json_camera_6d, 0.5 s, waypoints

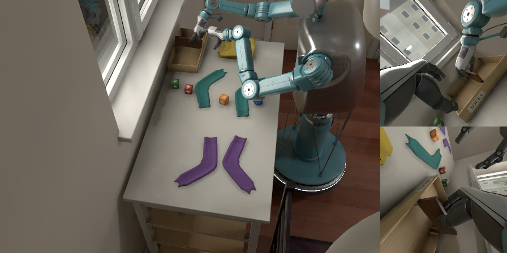R 11 -470 2127, -48 51 72, -24 71 -66, 5, tips 15 37 124, 21 56 126, 4 58 125. L 93 -430 1971, -36 40 84, 79 61 6, 72, tips 15 -3 124, 21 -90 125, 4 -90 125. Base. Camera 1423, -6 -64 -77
{"right": {"position": [0.011, -0.470, 2.127], "rotation": [0.845, 0.490, 0.214, -0.242, 0.708, -0.663], "gripper": 0.005, "thumb": [0.015, 0.037, 0.124], "index": [0.021, 0.056, 0.126], "middle": [0.004, 0.058, 0.125]}, "left": {"position": [0.093, -0.430, 1.971], "rotation": [0.489, -0.687, 0.537, 0.792, 0.608, 0.056], "gripper": 0.072, "thumb": [0.015, -0.003, 0.124], "index": [0.021, -0.090, 0.125], "middle": [0.004, -0.090, 0.125]}, "base": [0.000, 0.000, 0.000]}

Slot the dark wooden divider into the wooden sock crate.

{"right": {"position": [0.016, -0.467, 2.130], "rotation": [0.843, 0.491, 0.218, -0.243, 0.710, -0.661], "gripper": 0.000, "thumb": [0.016, 0.054, 0.118], "index": [0.020, 0.042, 0.121], "middle": [0.004, 0.052, 0.122]}, "left": {"position": [0.093, -0.430, 1.971], "rotation": [0.489, -0.687, 0.537, 0.792, 0.608, 0.057], "gripper": 0.072, "thumb": [0.015, -0.003, 0.124], "index": [0.021, -0.090, 0.125], "middle": [0.004, -0.091, 0.125]}, "base": [0.000, 0.000, 0.000]}
